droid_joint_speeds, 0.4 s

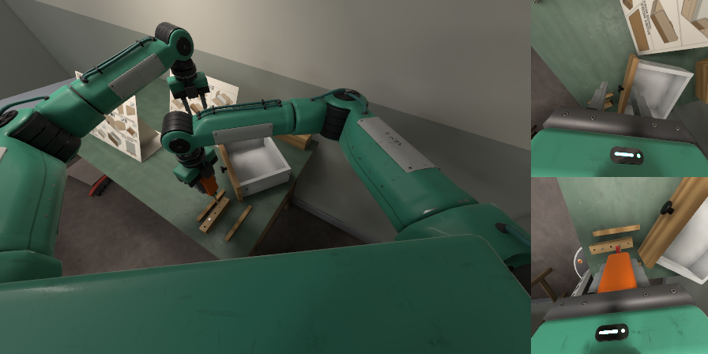R joints 83 -1 -90 97 83 -91 44, 441 148 198, 1 0 -100, 82 -58 1, 42. L joints 84 29 -74 77 81 -103 65, 696 180 278, -1 3 -100, 31 -95 -3, 44. Torso joints 671. Base. Head -6 55. Camera 128 -5 670, 56 -6 -83, -10 -100 0

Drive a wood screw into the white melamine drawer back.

[-0.02, 0.00, -0.01, -0.01, -0.01, 0.01, -0.01, 0.71, 0.00, 0.00, 0.00, 0.00, 0.00, 0.00, 0.00, 0.60, 0.000, 0.000, 0.000, 0.000, 0.00, 0.00]
